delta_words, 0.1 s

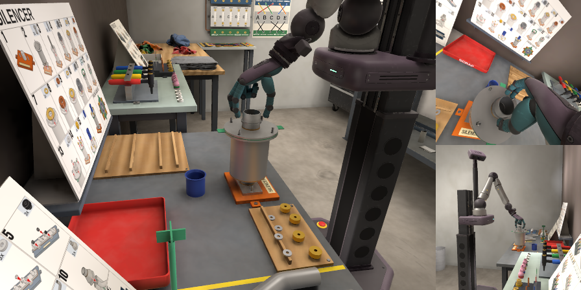R 91 252 736, -1 100 -2, -100 -1 2, 57, tips 15 11 124, 24 83 126, 6 82 125, -9 39 63, -22 40 56. Base. Camera 469, 1 42 91, 100 -2 0

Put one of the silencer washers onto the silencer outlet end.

R up 22 close 1t500499500i500501500m500501500r500500501l500500501 B500500500
